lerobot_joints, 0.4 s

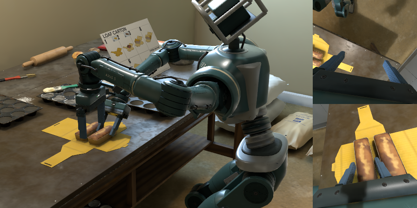R joints 87 15 -103 88 -87 34 -7, 484 124 27, 14 66 -74, 98 -21 0, 54. L joints -5 108 18 104 110 -98 18, 364 447 206, 0 0 -100, 0 100 0, 110. Torso joints 295. Base. Camera -308 1679 851, 32 -87 -38, -94 -35 0
{"right_j1.pos": 87.3, "right_j2.pos": 14.5, "right_j3.pos": -102.7, "right_j4.pos": 87.8, "right_j5.pos": -87.4, "right_j6.pos": 34.4, "right_j7.pos": -7.0, "right_grip.pos": 49, "left_j1.pos": -4.7, "left_j2.pos": 107.6, "left_j3.pos": 17.5, "left_j4.pos": 103.6, "left_j5.pos": 110.2, "left_j6.pos": -97.6, "left_j7.pos": 18.4, "left_grip.pos": 100, "t1.pos": 295.2, "forward.pos": 0.0, "left.pos": 0.0, "turn_left.pos": 0.0}

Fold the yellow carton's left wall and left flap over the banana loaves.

{"right_j1.pos": 90.6, "right_j2.pos": 12.3, "right_j3.pos": -101.7, "right_j4.pos": 89.4, "right_j5.pos": -88.2, "right_j6.pos": 36.2, "right_j7.pos": -1.6, "right_grip.pos": 49, "left_j1.pos": -4.6, "left_j2.pos": 107.6, "left_j3.pos": 17.5, "left_j4.pos": 103.6, "left_j5.pos": 110.2, "left_j6.pos": -97.6, "left_j7.pos": 18.4, "left_grip.pos": 100, "t1.pos": 295.2, "forward.pos": 0.0, "left.pos": 0.0, "turn_left.pos": 0.0}
